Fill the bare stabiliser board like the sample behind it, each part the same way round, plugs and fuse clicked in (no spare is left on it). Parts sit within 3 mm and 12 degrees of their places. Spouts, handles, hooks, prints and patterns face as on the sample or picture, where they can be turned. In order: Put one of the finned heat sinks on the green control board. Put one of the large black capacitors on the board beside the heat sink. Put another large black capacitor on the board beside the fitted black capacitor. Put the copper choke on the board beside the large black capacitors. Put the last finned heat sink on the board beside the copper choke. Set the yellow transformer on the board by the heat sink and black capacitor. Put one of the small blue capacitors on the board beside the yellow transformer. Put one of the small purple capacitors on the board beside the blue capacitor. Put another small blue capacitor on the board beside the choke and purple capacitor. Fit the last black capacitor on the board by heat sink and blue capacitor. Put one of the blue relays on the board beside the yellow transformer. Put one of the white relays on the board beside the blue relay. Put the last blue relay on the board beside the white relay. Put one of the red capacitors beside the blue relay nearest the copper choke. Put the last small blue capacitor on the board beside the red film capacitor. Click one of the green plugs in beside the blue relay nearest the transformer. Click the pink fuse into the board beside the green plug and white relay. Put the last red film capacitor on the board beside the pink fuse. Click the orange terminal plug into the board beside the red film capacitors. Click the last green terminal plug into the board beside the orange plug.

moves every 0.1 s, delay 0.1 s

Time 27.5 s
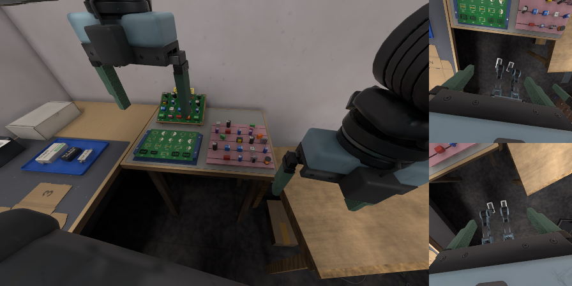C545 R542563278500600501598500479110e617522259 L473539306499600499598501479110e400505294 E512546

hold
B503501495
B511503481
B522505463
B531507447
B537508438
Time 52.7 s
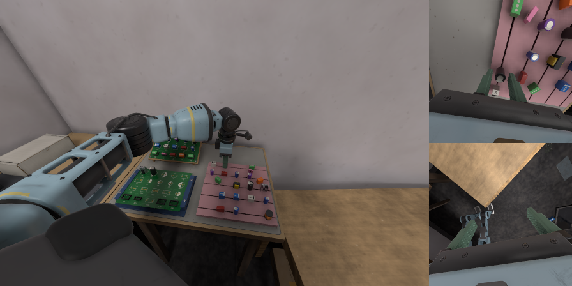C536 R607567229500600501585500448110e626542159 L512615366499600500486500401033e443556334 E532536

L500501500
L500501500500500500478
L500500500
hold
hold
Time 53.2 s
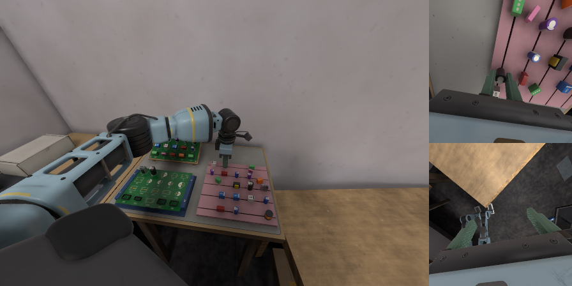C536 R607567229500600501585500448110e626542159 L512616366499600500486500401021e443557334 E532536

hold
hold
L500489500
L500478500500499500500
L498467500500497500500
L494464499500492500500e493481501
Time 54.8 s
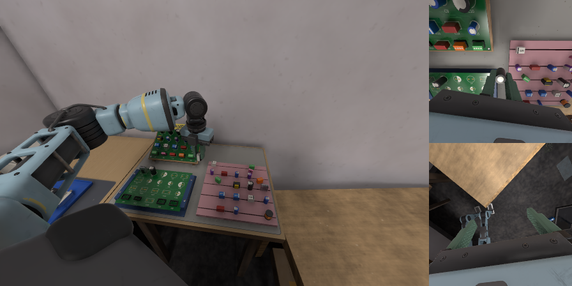C536 R607567228500600501585500448110e626542159 L482599359500600500596500474020e413549330 E532536

L465500492499450500500e468500486
L465500492500451500500e470500485
L465500492500451500500e469500483
L465499492500450500500e469499481
L465500492499450500500
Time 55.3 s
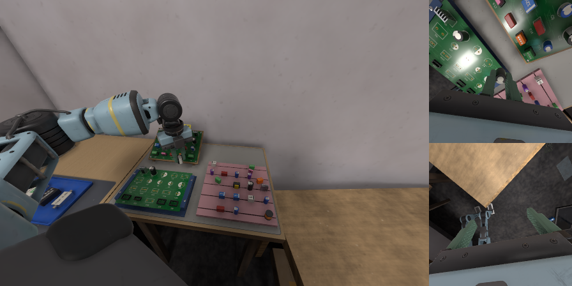C536 R607567228500600501585500448110e626542159 L464599354500600500580500560020e396549322 E532536

L466500492499452500500
L470501493499459500500
L477502495500467500500
L487511497500480500500
L494520498500491501500
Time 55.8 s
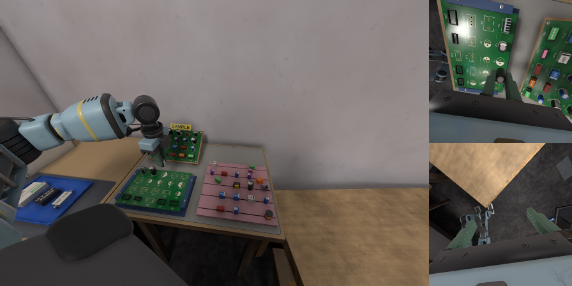C536 R607567229500600501585500448110e626542159 L449600351501600499518501598020e383549312 E532536

L498523500
L499520500
L500511500
hold
hold
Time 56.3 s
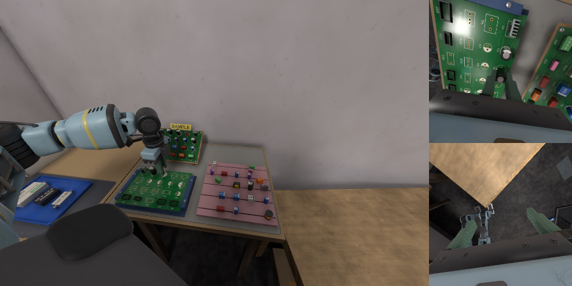C536 R607567229500600501585500448110e626542159 L448609350500600499514501599020e382551311 E532536

hold
L500501501
L501503501
L501504501
L500504500
L500505500
L500505500
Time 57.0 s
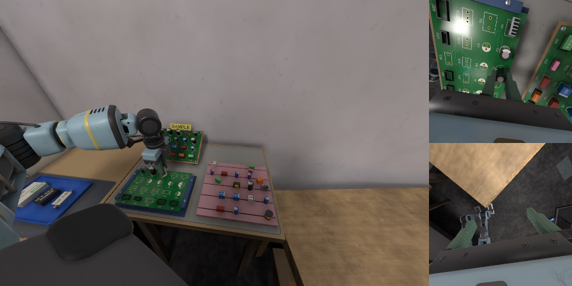C536 R607567229500600501585500448110e626542159 L448611351500600499514501599020e382551311 E532536

L500505500
L500504500
hold
L500501500
hold
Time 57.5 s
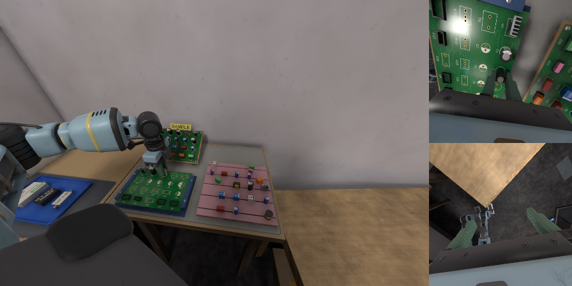C536 R607567229500600501585500448110e626542159 L448613351500600499514501599020e383552311 E532536

hold
L500500500500500500510
L500500500500500500508
hold
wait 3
L500491500
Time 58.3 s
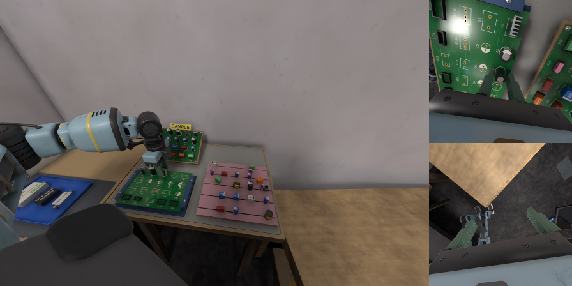C536 R607567229500600501585500448110e626542159 L448613351500600499514501599028e383552311 E532536

L502481499500501499500
L509477496500508499500
L517479492500517500506
L532487487500530501500e518495516
L545496481500541501500
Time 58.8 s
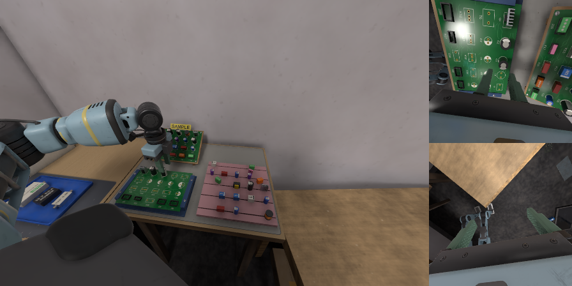C536 R607567229500600501585500448110e626542159 L453604348501600499531501595034e384551313 E532536

L552500478500548500500
L555501476500551500500
L555500476500551500500e544500525
L555500476500552500500e548499523
L555500476500552499500e548500519
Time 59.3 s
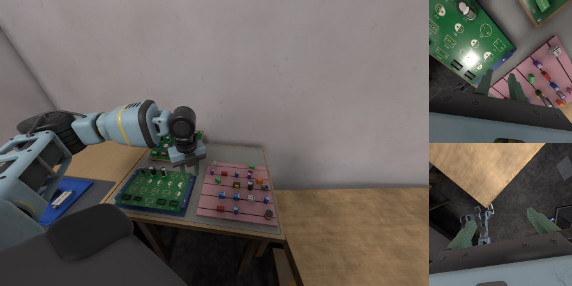C536 R607567228500600501585500448110e626542159 L481603336499600499594501534034e403550325 E532536

L555499476500552499500e552501516
L555500476500551499500e555501513
L555501475500551500500e555501510
L555500476500552500500e558500505
L554499476500552500500e557501501
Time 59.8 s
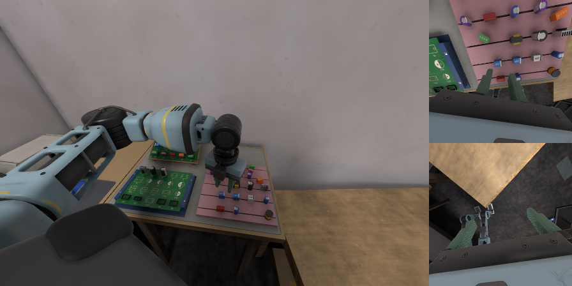C536 R607567228500600501585500448110e626542159 L510603323499600500582500442034e431550334 E532536

L554500476500551499500e557501496
L553503475500551499500e556501492
L549506478500547499500
L540513482500539500500
L526514488500526500500
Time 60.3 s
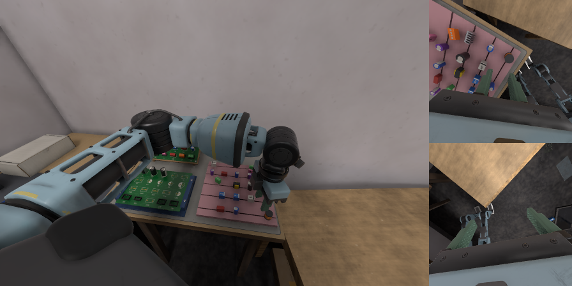C536 R607567229500600501585500448110e626542159 L537605312499600500505500400034e461551332 E532536

L513512494500514500500
L505507498
L501502500500501499500
L500500500
hold
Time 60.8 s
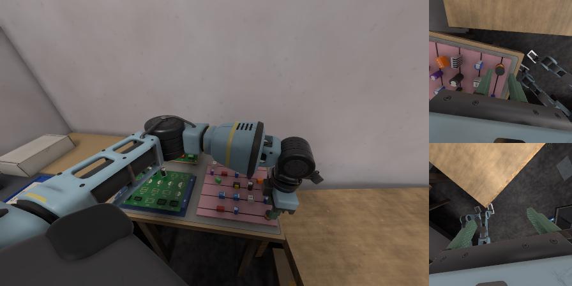C536 R607567229500600501585500448110e626542159 L543610310500600500486500401034e469554329 E532536

L500501500
L500505500
L499510501
L499514501
L500515501
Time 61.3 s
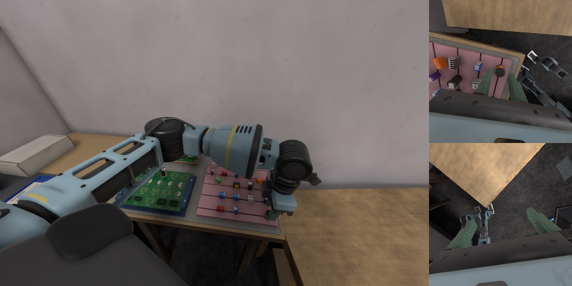C536 R607567229500600501585500448110e626542159 L543612310500600500486499401034e469555329 E532536

L500514500
L500511500
L500507500
hold
hold
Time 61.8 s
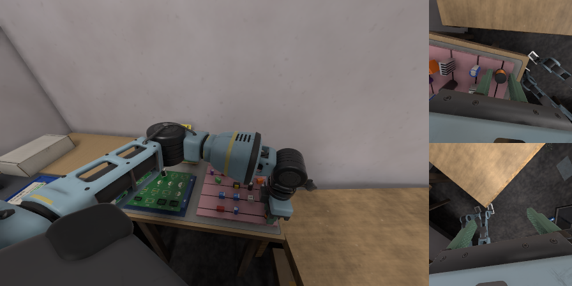C536 R607567229500600501585500448110e626542159 L543618310500600499486499401034e469559328 E532536

L500500500500500500478
hold
hold
hold
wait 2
L500490500
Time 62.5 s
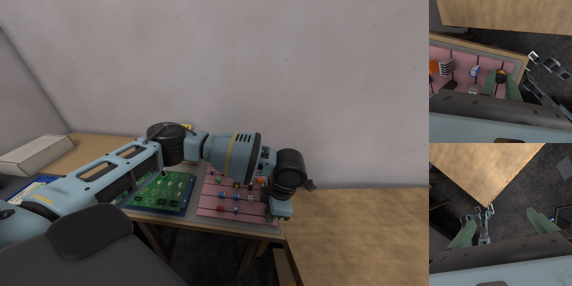C536 R607567229500600501585500448110e626542159 L543618310500600500486499401021e469559328 E532536

L500478500e500485502
L497467501
L492464503
L482470509
L471483514
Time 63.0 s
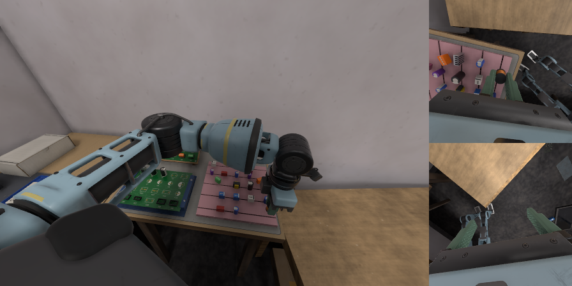C536 R607567228500600501585500448110e626542159 L541606310500600500486500401021e467552330 E532536

L462493519
L456498522e454497509
L454500522
L454500522
L454500522
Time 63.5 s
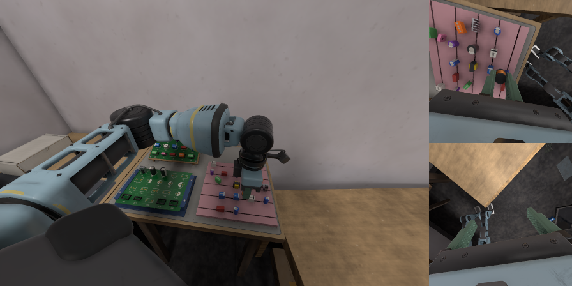C536 R607567228500600501585500448110e626542159 L521601320500600499486499401021e446549334 E532536

L453501523
L453500522e452498494
L454500522e452496491
L454499522
L454501522
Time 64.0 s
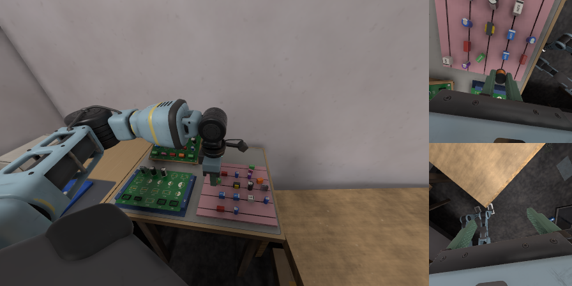C536 R607567229500600501585501448110e626542159 L497601331500600499486499401021e420550332 E532536

L454500522
L454500522
L454500522
L455500521
L461500518
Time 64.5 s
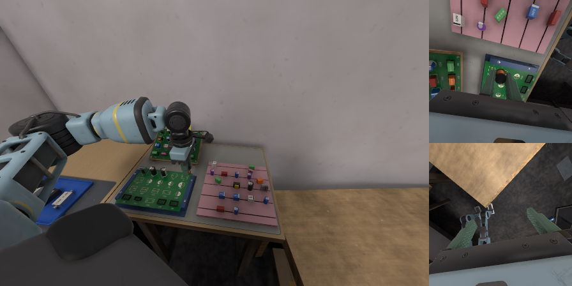C536 R607568229500600501585500448110e626542159 L472602343501600499486499401021e398550323 E532536

L470502514
L482511509
L492520504
L498522501
L500519501
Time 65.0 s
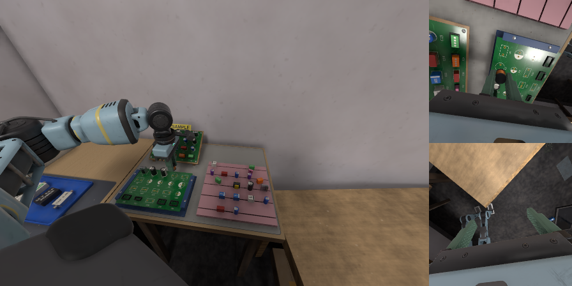C536 R607567229500600501585500448110e626542159 L459606349501600499486499401021e389551317 E532536

L500511500
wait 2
L500500500
hold
L499501500
L499503500
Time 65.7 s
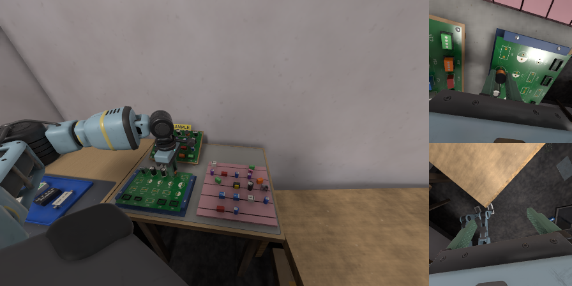C536 R607567229500600501585500448110e626542159 L459611349501600499486499401021e389553317 E532536

L499504500e501497501
L500504501
L500503501
L500504500
L500505499
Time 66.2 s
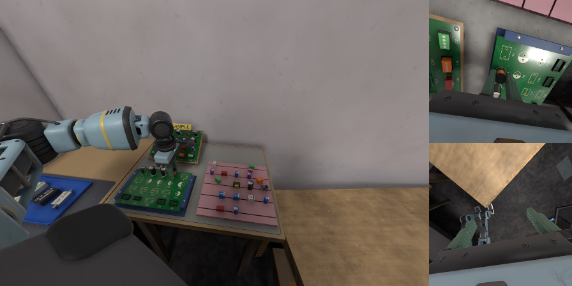C536 R607567228500600501585500448110e626542159 L458613349501600499486499401021e389552317 E532536

L500504500
L500503500
hold
hold
hold
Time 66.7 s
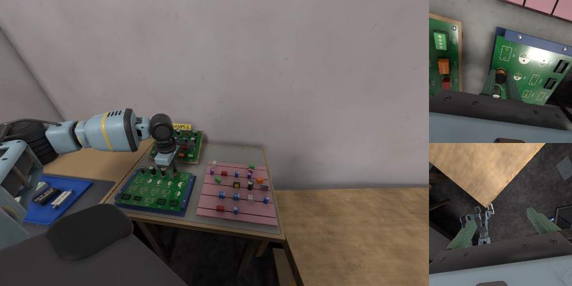C536 R607567228500600501585500448110e626542159 L458614349501600499486499401021e389552317 E532536

hold
L500500500500500500510
L500500500500500500508
hold
hold
L500494500
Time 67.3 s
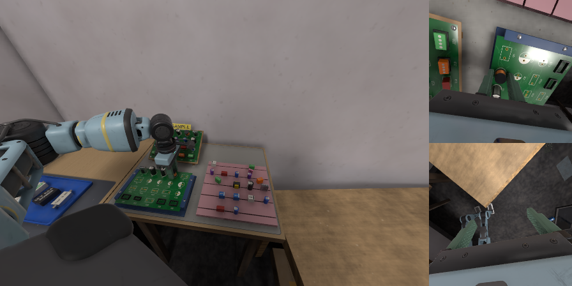C536 R607567228500600501585500448110e626542159 L458614349501600499486499401029e389552317 E532536

L500484500
L503476499
L508473499
L519480497500500500497
L533490495
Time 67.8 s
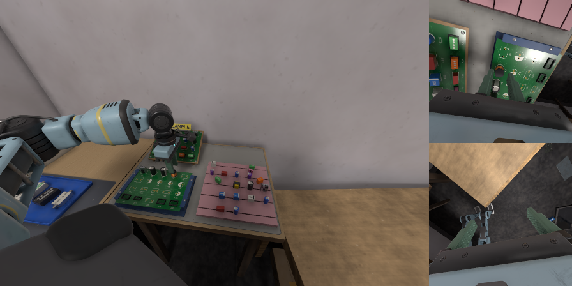C536 R607567228500600501585500448110e626542159 L460604349501600499486499401028e390550317 E532536

L543498493
L549500492e540499522
L552501492e544498521
L553500492
L552500491
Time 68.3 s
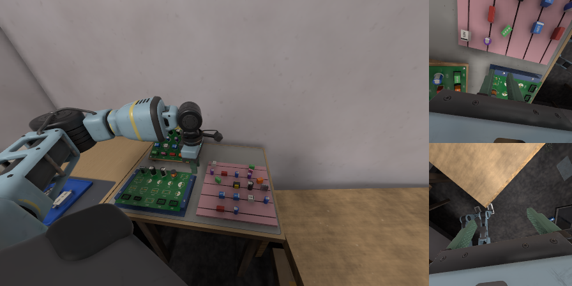C536 R607567228500600501585500448110e626542159 L485603345500600499486499401026e407550328 E532536

L552500491
L551500491
L552500491
L552500491e551498503
L552500491e551496500
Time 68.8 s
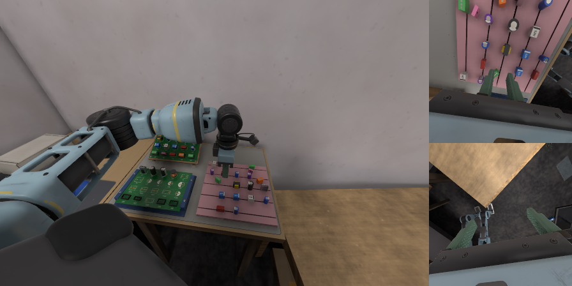C536 R607567228500600501585500448110e626542159 L512603341500600499486499401026e433551334 E532536

L552500491
L551502491500500500500
L548504492
L542511493
L532514495
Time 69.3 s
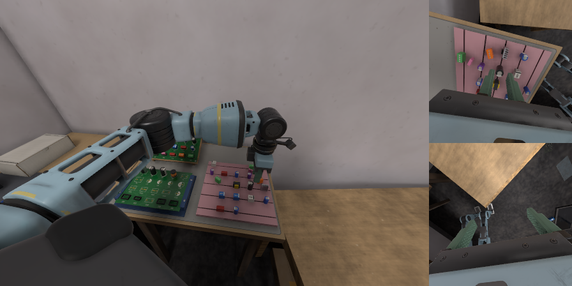C536 R606567228500600501585500448110e626542159 L539604336499600499487499401026e461551331 E532536

L519514497
L508510499
hold
L500501500
hold
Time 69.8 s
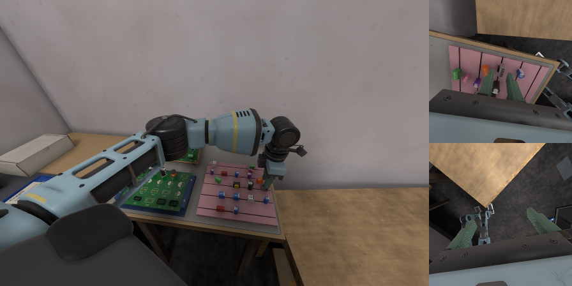C536 R607567228500600501585500448110e626542159 L546609335500600500486499401026e470554328 E532536

hold
L500504500
L500509500
L500513500e502503499
L500514500
L500513500
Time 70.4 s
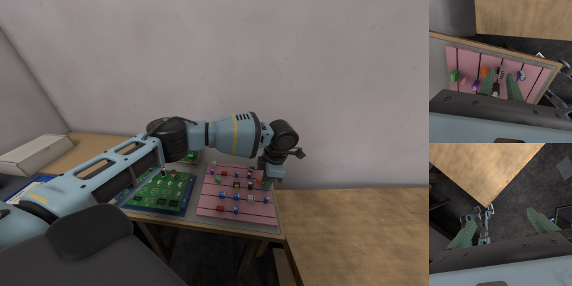C536 R607567228500600501585500448110e626542159 L547613335500600500486500401026e470555328 E532536

L500511500
L500505501
L500503500
hold
hold
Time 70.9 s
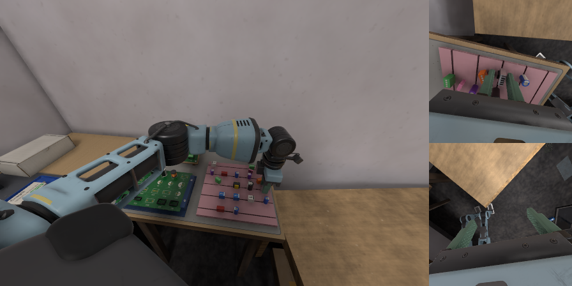C536 R607567229500600501585500448110e626542159 L547618336500600500487500401026e471558328 E532536

L500500500500500500481
hold
hold
hold
hold
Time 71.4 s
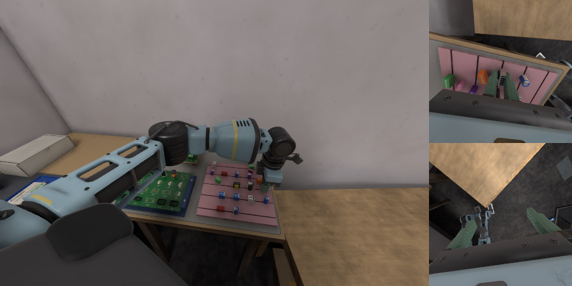C536 R607567229500600501585500448110e626542159 L547618336500600500487500401014e471558328 E532536

hold
L500489500
L500477500
L498467500500497500500
L493464501500492500500
L483472503500481501500e484484506
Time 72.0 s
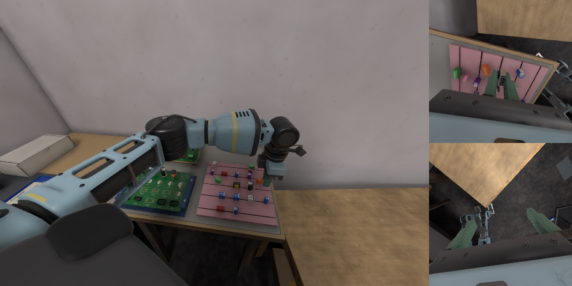C536 R607567229500600501585500448110e626542159 L546607336500600500490500401014e470554328 E532536

L474484505500469501500e475489508
L465494507500459500500e464496510
L460498507500454500500e459500510
L458500507499451500500e458501508
L458500507499450500500e457501505
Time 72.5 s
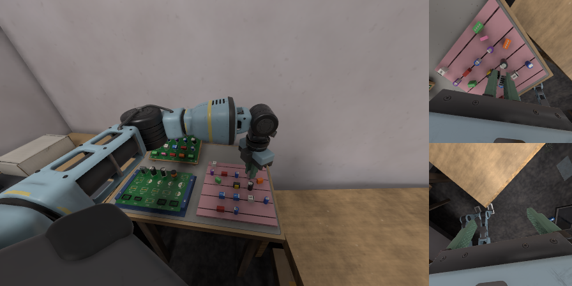C536 R607567228500600501585500448110e626542159 L529601338500600500554500416014e455549333 E532536

L458499507500450500500e458500503
L458501507500451501500e460501501
L457501507500450501500e461501499
L458499508500450500500e459499496
L458499508500450500500e459500494
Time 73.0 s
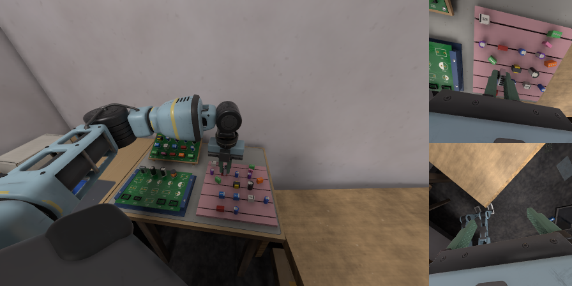C536 R607567228500600501585500448110e626542159 L506601342500600500600500492014e433549334 E532536

L458500507500451500500e460500492
L458501506499451500500e460500490
L458500507499450500500e461499488
L457500507500450500500e462500486
L459500507500453501500e467500486
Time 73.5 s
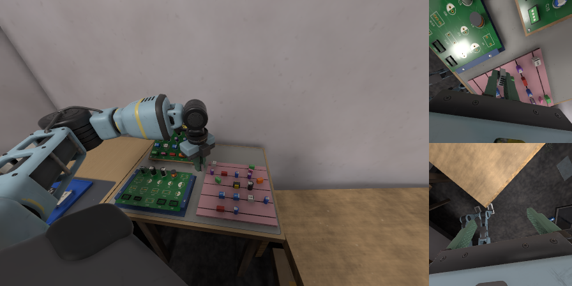C536 R607567228500600501585500448110e626542159 L484601345500600499567500574014e411549329 E532536

L465500506500459501500e470499486
L473503504500468500500
L483511503500480500500
L492520502500491500500
L498522501500497500500
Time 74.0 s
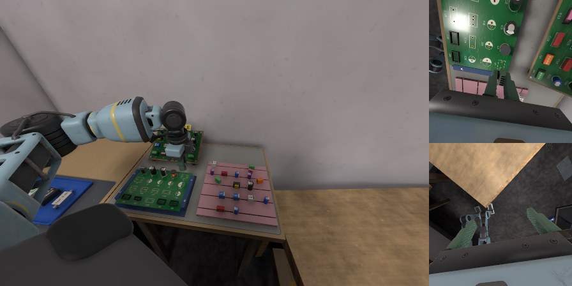C536 R607567229500600501585500448110e626542159 L469604347500600499515501599014e397550323 E532536

L500519500
L500511500
hold
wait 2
L500500500
L500502501
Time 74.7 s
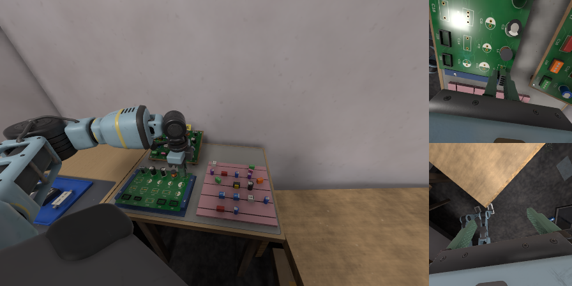C536 R607567228500600501585500448110e626542159 L469611347500600499513501599014e397553322 E532536

L500504501
L500504500
L500504500
L500505500
L500505500
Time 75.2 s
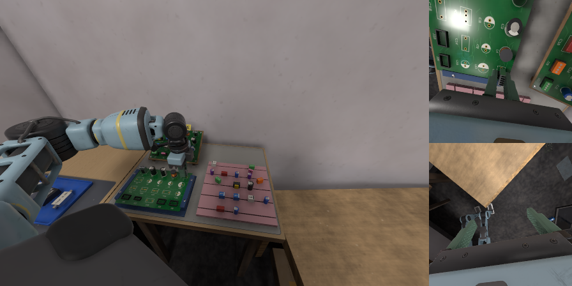C536 R607567228500600501585500448110e626542159 L469613348500600499514501599014e397553322 E532536

L500504500
L500503500
hold
hold
L500501500500500500510
L500501500500500500507
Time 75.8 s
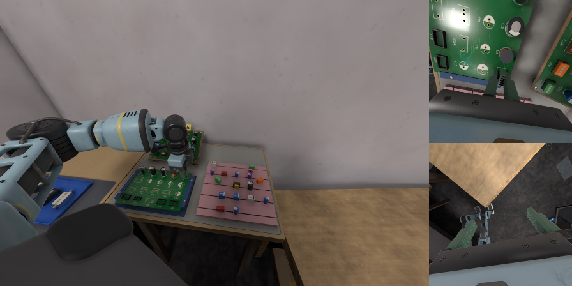C536 R607567228500600501585500448110e626542159 L469614348500600499514501599014e397554322 E532536

hold
hold
hold
hold
L500489500
L501478500500502500500
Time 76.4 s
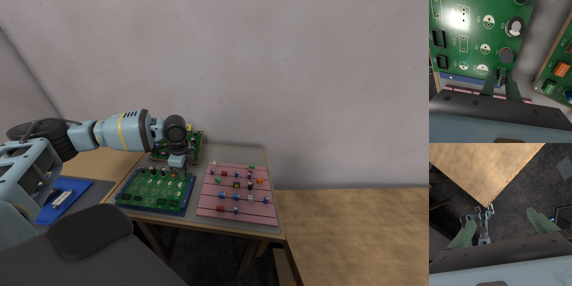C536 R607567228500600501585500448110e626542159 L469614348500600499514501599021e397554322 E532536

L505473499500508500500
L510475498500517500511
L518484497500530500500e514493508
L524495496500541501500e521495511
L528500496500547501500e525499512
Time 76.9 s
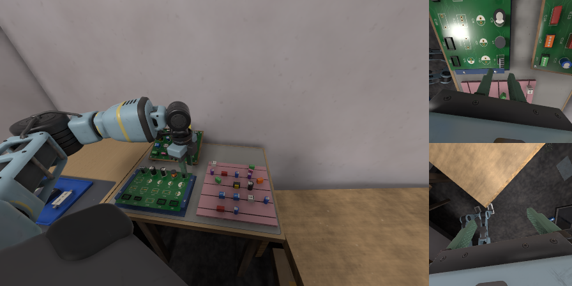C536 R607567228500600501585500448110e626542159 L475603347500600499545501589032e400550324 E532536

L530501495500551500500e525501511
L530500494500552500500e525501510
L529500495500552500500e525500509
L530500495500552500500e525500508
L530500495500552500500e528500508
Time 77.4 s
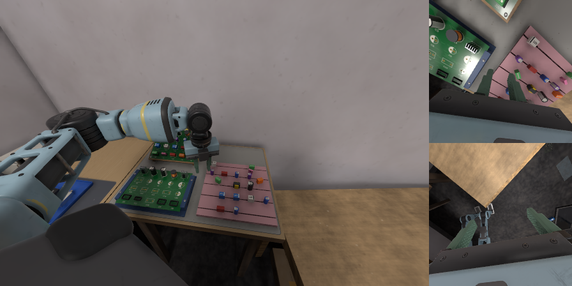C536 R607567229500600501585500448110e626542159 L492604344499600500600501506032e417551331 E532536

L530500494500552500500e528501507
L529500494500552500500e528501506
L530499495500552500500e526500504
L529501495500552500500e527500503
L530501495500553500500e527499502
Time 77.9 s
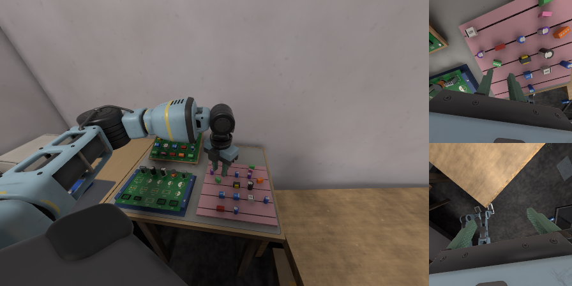C536 R607567229500600501585500448110e626542159 L506603342499600500569500428032e429551334 E532536

L529503494500551500500
L526506495500546500500
L522512496500539500500
L514514497500526500500
L507512498500514500500
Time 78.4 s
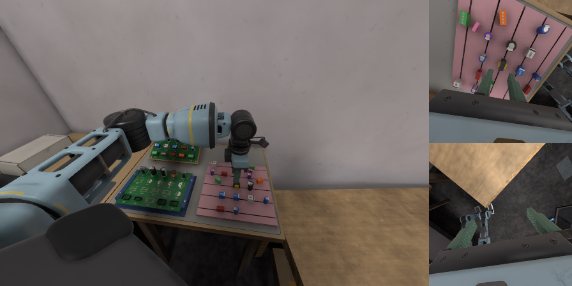C536 R607568229500600501585500448110e626542159 L520607339499600500494500400032e443552334 E532536

L503507499
hold
L500500501500500500500
hold
L499500500
